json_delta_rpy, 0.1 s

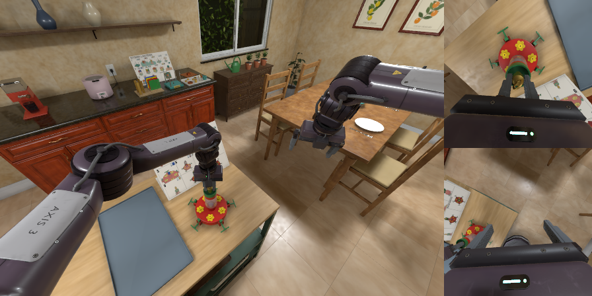R 549 -342 413, 27 -12 -96, -39 -92 0, 110. L 574 16 193, 0 0 -100, 6 100 0, 25. Base. Camera 141 -8 804, 75 -5 -66, -7 -100 0

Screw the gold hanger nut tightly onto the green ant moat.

{"left": {"position": {"x": -0.1, "y": -0.2, "z": -1.0}, "rotation": {"roll": 0.0, "pitch": 0.0, "yaw": -12.4}, "grip": 0.17}}
